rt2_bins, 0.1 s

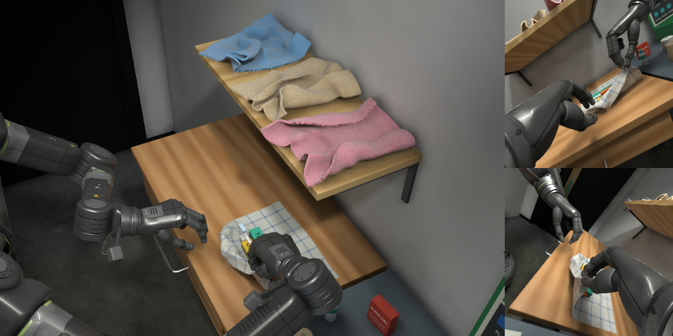R 520 -253 870, -2 38 -93, 3 93 38, 0, tips 17 40 125, 24 52 125, 7 49 126, -10 43 56, -22 42 51. L 437 -112 847, 52 -18 -83, -84 7 -54, 18, tips 15 -30 125, 23 -63 125, 6 -63 126, -10 -40 66, -22 -39 60. Base. Camera 207 -861 1771, 32 66 -68, 89 -45 -1

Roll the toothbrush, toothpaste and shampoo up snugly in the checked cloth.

0 133 127 127 127 132 129 255 128 128 128 128 128 128 128 128 128 128 128 128 128 128 128 126 127 128 133 133 128 208 128 128 128 128 128 128 128 128 128 128 128 128 128 128 128 128 128 128
